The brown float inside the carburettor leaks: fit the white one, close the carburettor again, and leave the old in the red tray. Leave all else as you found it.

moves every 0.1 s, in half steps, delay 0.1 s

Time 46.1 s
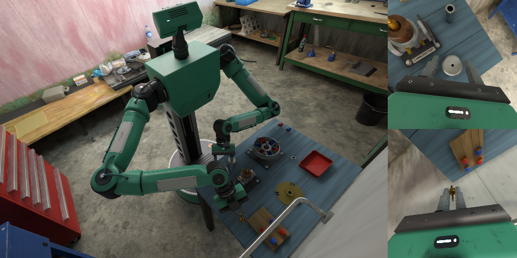C546 R520682309536581454592477531014e408633333 L511701377495582443400500509064e584685460

L550422478500488500500
L563430470498486499500
L570446467498486499500
L569464470498488499500
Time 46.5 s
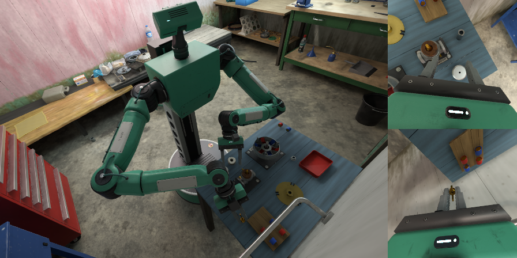C546 R520682309536581454592477531014e408633333 L521684372500582442400500500064e588677455

L561478473497490501500
L544488482
L528496490498496499500
hold
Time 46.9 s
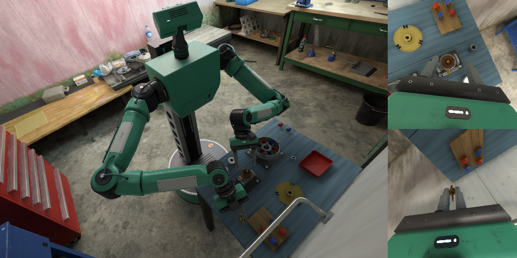C546 R520682309536581454592477531014e408633333 L535679366504581442400500493064e593672457

L504500502
hold
hold
L499504502
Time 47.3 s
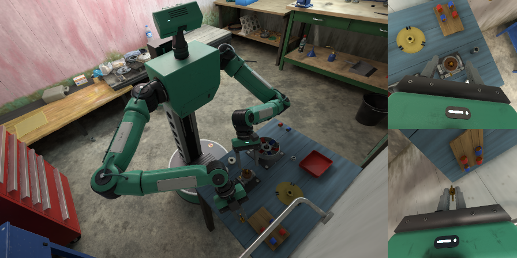C546 R520682309536581454592477531014e408633333 L536679365505581441400500492064e593672457

L498510499
L498520499
L500528500500500500497
L501532498
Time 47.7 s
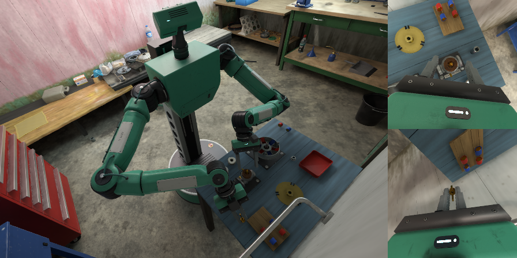C546 R520682309536581454592477531014e408633333 L536682365505581441400500492064e592674457

L501534498500500500497
L500532500
L499528502
L500524504
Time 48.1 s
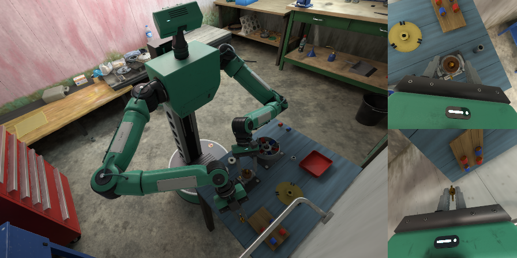C546 R520682309536581454592477531014e408633333 L536689364505581442400500492059e591677460

L501518503500500500497
L501512503
L501508503
hold
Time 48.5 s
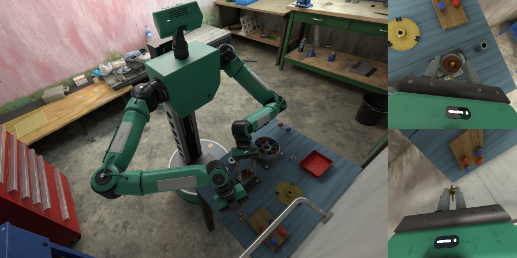C546 R520682309536581454592477531014e408633333 L536694364505581442400500492056e591679462

hold
L499498502500500500497
hold
L499498502500500500497
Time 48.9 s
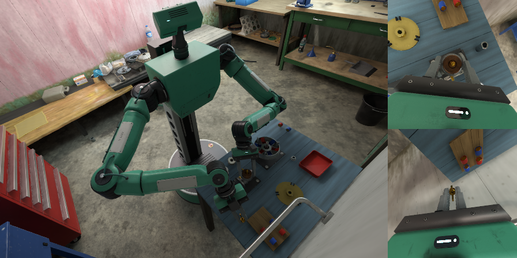C546 R520682309536581454592477531014e408633333 L536695364505581442400501492053e591679462

hold
L500498504500500500497
hold
L501498503500500500497
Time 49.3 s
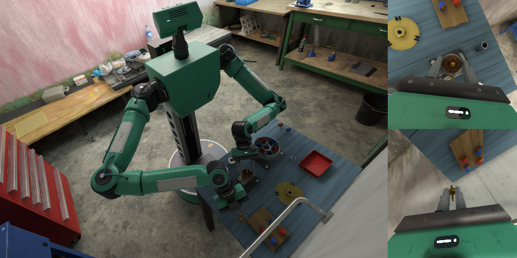C546 R520682309536581454592477531014e408633333 L536695364505581442400501492047e591679462

hold
L499498502499500502497
hold
L501498503
